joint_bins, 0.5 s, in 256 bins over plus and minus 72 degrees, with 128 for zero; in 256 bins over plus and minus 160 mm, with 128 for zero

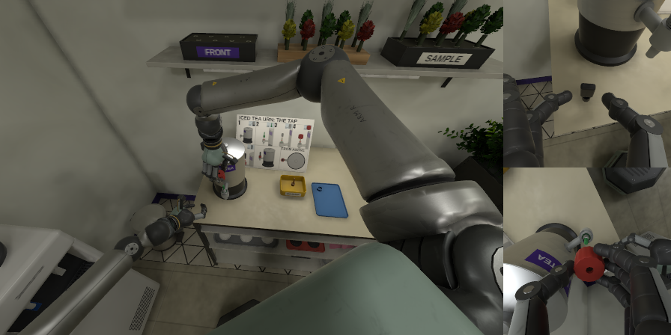R joints 106 17 -117 83 -70 18 31, 592 -108 262, 0 0 -100, -56 83 0, 32, tips 0 -23 144, 23 17 145, 0 27 147, -23 17 145. L joints 29 34 -60 93 -18 -25 139, 596 16 85, 57 -55 -61, -69 -72 1, 39, tips 0 29 145, 23 -96 135, 0 -28 146, -23 -103 129. Torso joints 857. Base. Head -25 47. Camera 129 -33 784, 62 -28 -73, -42 -91 0

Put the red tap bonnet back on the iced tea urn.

120 129 126 126 133 123 126 35 128 128 128 128 128 128 128 128 128 128 128 128 128 128 128 128 128 128 128 79 128 128 128 128 128 128 128 128 128 128 128 128 128 128 128 128 128 128
